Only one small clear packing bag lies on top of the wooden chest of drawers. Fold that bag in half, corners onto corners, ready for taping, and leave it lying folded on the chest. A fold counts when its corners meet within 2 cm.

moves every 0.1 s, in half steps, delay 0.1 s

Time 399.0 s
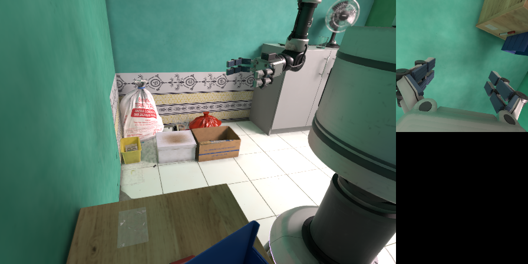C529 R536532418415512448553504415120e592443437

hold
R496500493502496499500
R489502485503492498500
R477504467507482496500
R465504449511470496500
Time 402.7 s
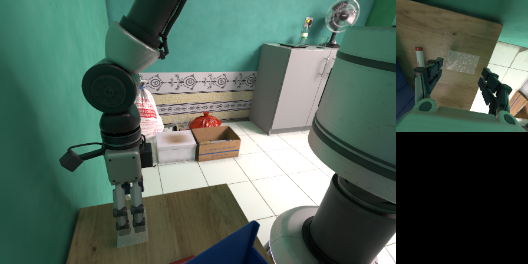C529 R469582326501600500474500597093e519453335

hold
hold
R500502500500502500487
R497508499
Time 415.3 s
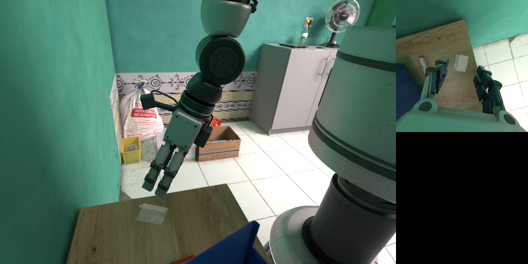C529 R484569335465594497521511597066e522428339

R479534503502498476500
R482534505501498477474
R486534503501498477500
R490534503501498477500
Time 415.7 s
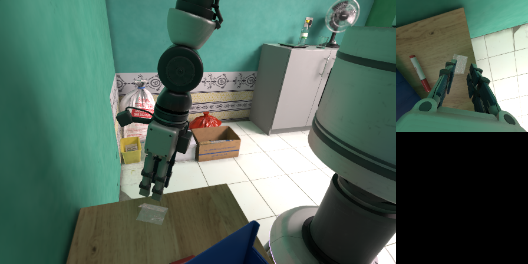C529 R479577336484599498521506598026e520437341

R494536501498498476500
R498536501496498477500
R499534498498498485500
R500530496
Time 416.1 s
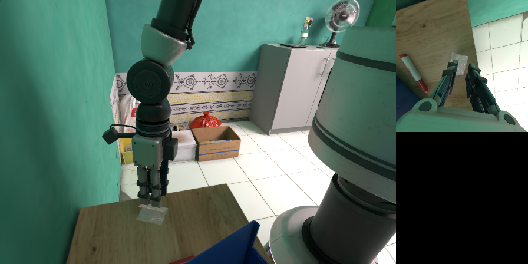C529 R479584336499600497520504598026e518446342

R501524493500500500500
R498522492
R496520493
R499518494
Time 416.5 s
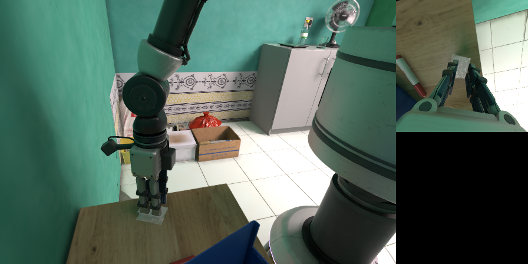C529 R478589335500600497520503598026e518452341

R500514496
R499510498
R500508500
R500506500
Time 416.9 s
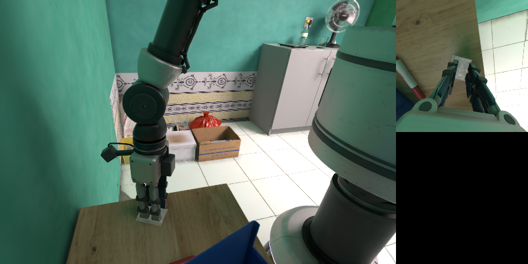C529 R478591334499600497520503598026e518455341

R500508500
hold
hold
hold
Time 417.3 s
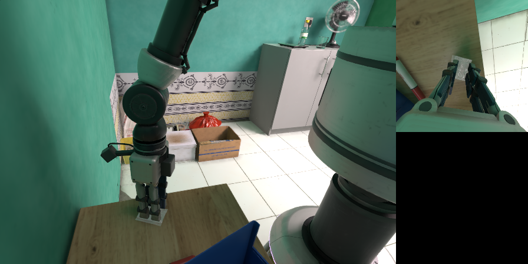C529 R478591334499600497520503598026e518456341

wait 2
R500504500
R500498500
R500492500
R500484500
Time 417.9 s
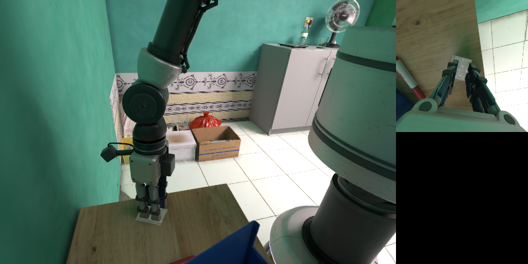C529 R478591334499600497520503598026e518455340

R500474500
R500468500
R500466500
R502472499
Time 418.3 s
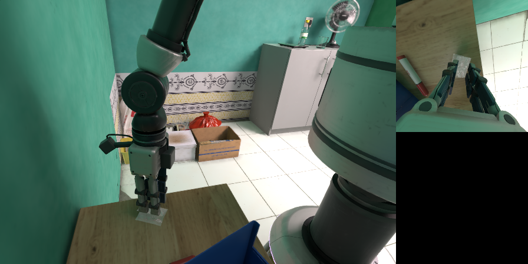C529 R478586334499600497520503598026e518451341

R500482500
hold
hold
hold
R501506497500504500500
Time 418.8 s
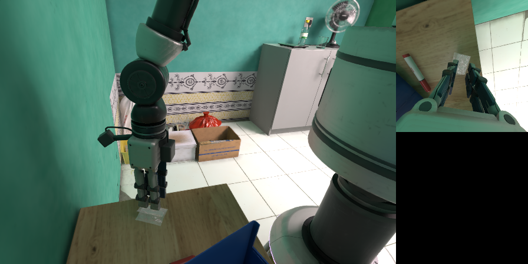C529 R478582334499600497520503598026e519447341

R503514496502506499500
R507520496503504498500
R507522496504502500500
R505522497
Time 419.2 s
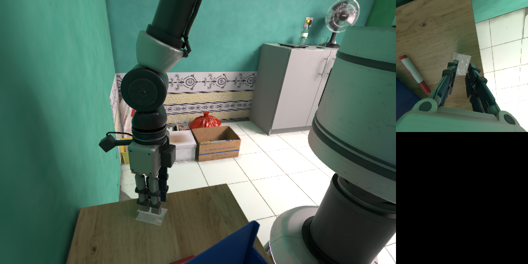C529 R479585334500600498523502597026e519449340

R503522496
R498520497
R498518497
R501514497
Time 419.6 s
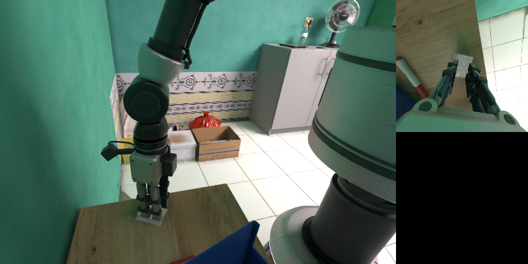C529 R479590333500600499523501597026e519453339

R499510498
R499508498
R500508500
R500510500
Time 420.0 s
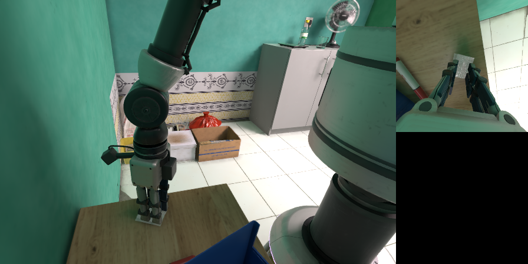C529 R479591333500600499523501597026e519455338

hold
R502512499
hold
hold
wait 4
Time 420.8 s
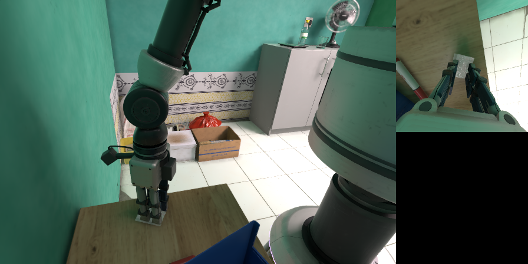C529 R479591333500600499523501597026e519456338

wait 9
R501506502
R501502502
R501494502
R501486502
R500476504
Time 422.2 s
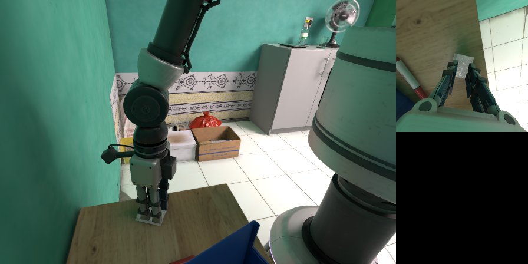C529 R479590333500600499523501597026e519454338

R497470506
R494466506
R493468504
R494478501
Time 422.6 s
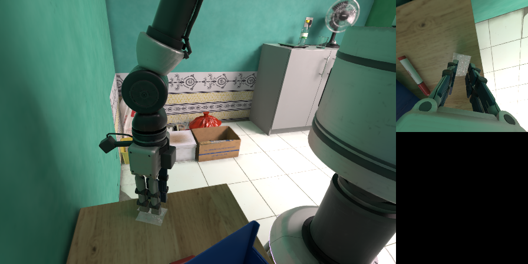C529 R478583334499600499523501597026e519448339

hold
hold
hold
R500500500500472500500
R500500500500444500505
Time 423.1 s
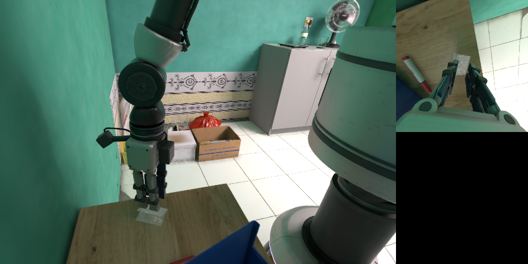C529 R478582334500600499523501597026e519447339

R500500500500418500500
R500502500500402500509
R500502500501394502500
R500500500501390502500
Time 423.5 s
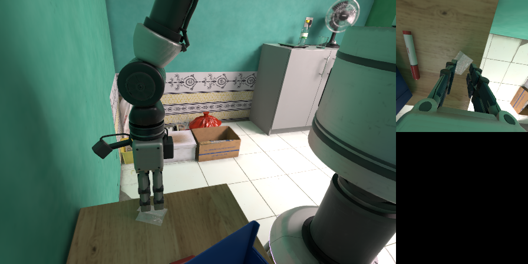C529 R478583334500600499471501596035e519447339

R500498500501392502500
R500500500500398500500
R499506503500422500500
R497510504502448499500
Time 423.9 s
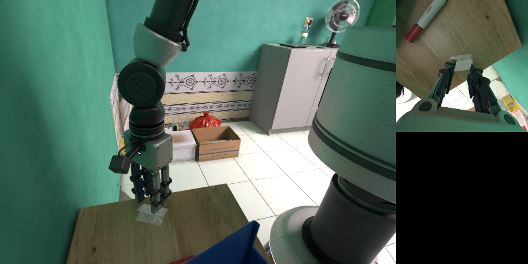C529 R478583334500600499413500549036e519447339

R497516502503466501500
R496520497501478502500
R500524496500488500500
R499524494
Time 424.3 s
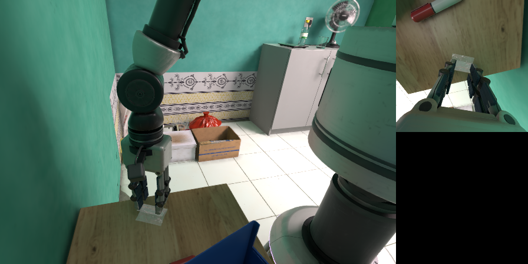C529 R477586334500600500403500522036e519450339

R499520494
R500520496
R499516498
R502514499
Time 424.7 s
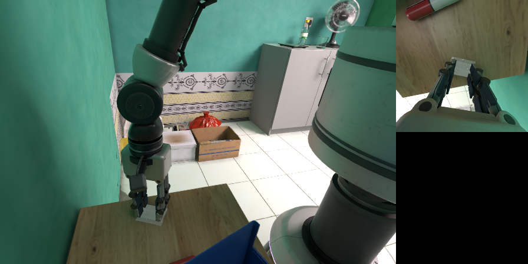C529 R477590333500600500402500520036e519455338

hold
R500504500
R500504500500500500496
hold
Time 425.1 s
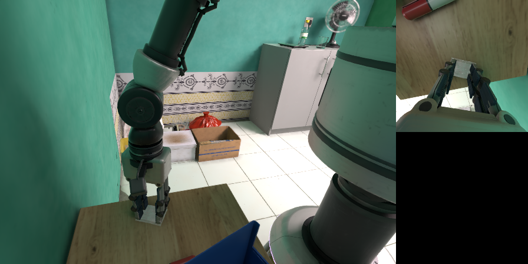C529 R477591333500600500402500520036e519457338

hold
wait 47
R500504500500500500496
hold
hold
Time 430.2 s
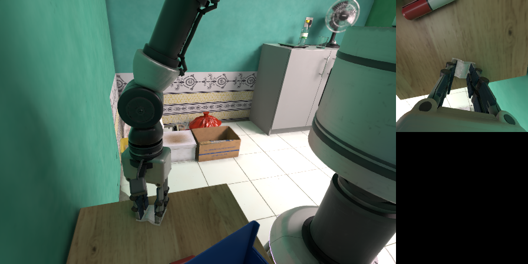C529 R477591333500600500402500520032e519457338

hold
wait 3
R502498499
R502494499
R500486500
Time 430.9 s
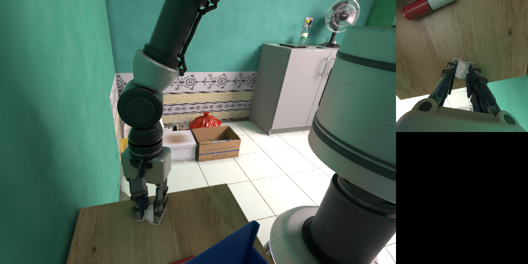C529 R477591333500600500402500520028e519456338

R500478500500500500508
R500470500
R501468502500500500520
R499468503
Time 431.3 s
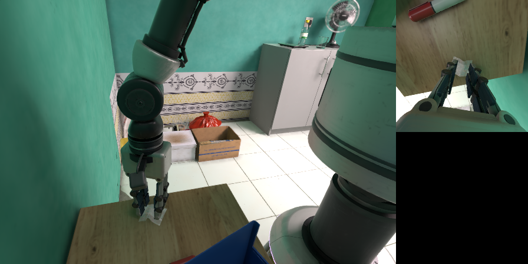C529 R477587333500600500402500520031e519452338

R500474504
R501484502
hold
hold
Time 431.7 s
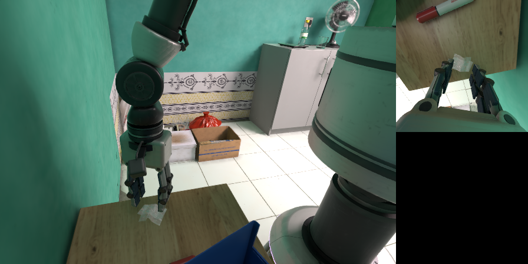C529 R477582334500600500402500520048e519447339

hold
R503492501499500507508
R505480502498502517517
R514466501497500527500
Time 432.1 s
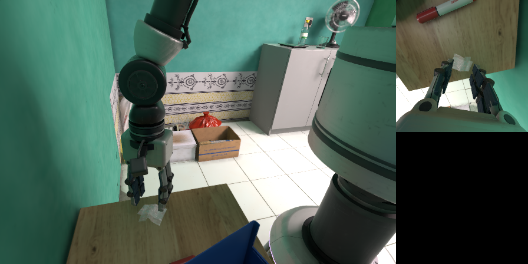C529 R478580334494600500402495521055e519443339

R524460502496500534519
R537454505495500537500
R544452505495500537511
R550454507496500534500
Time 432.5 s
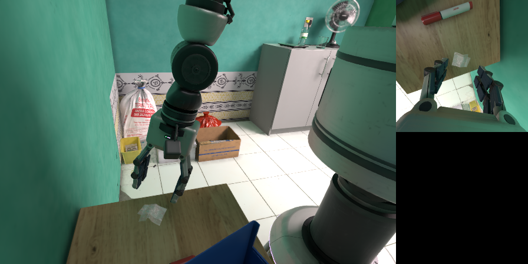C529 R483572334473596497406474521074e521432339

R551460506496500530514
R540472505497500520500
R527484503498500513500
R512494500
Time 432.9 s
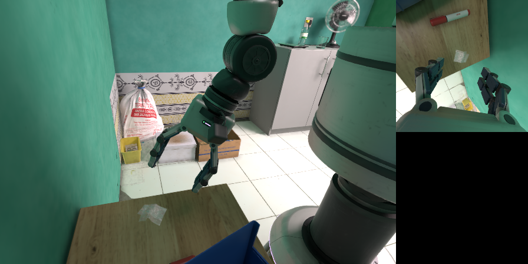C529 R492564335455589494412457522090e523425339

R504498500
R500500500500500500500
hold
hold
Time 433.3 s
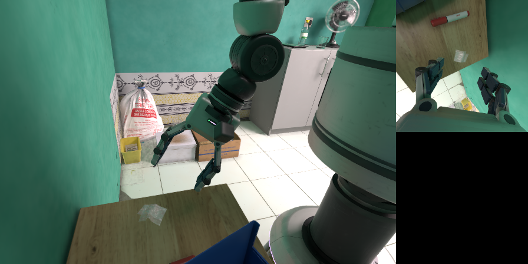C529 R494564336453588494413456522091e523425339

hold
hold
hold
hold
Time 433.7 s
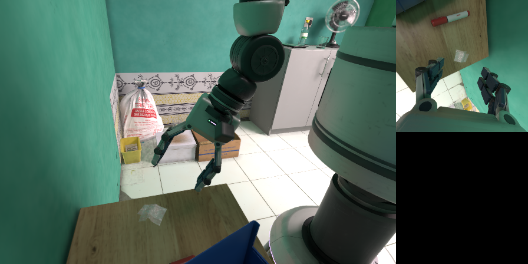C529 R494564336453588494413456522091e523425339

hold
hold
hold
hold
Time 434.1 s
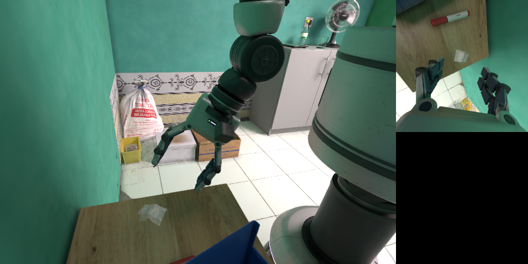C529 R494564336453588494413456522091e523425339

done
